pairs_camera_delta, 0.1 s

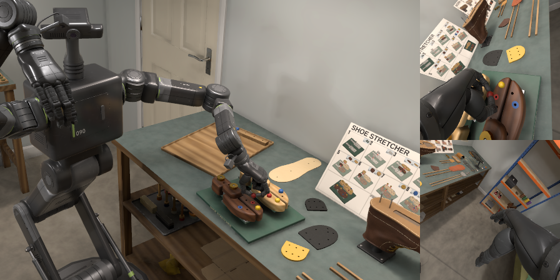R -341 -64 1020, -6 88 47, 74 36 -58, 96, tips 15 -12 123, 21 106 124, 4 106 125, -13 107 122, -28 104 102. L 153 196 1601, -5 88 47, -98 -14 15, 5, tips 18 -32 106, 18 -60 108, 6 -44 66, -10 -41 59, -21 -40 53. Base. Camera 1022, 6 -88 -47

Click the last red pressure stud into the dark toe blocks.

R: position x=+0 y=+0 z=+0 | L: position x=+0 y=+2 z=+0 rotation rx=+0.0 ry=+0.0 rz=+0.0 grip=-3 thumb thumb_x=-1 thumb_y=-2 thumb_z=-2 index index_x=+0 index_y=+3 index_z=-2 middle middle_x=+0 middle_y=+0 middle_z=+0 ring ring_x=+0 ring_y=+0 ring_z=+0 little little_x=+0 little_y=+0 little_z=+1 | base forward=+0 left=+0 turn_left=+0.0
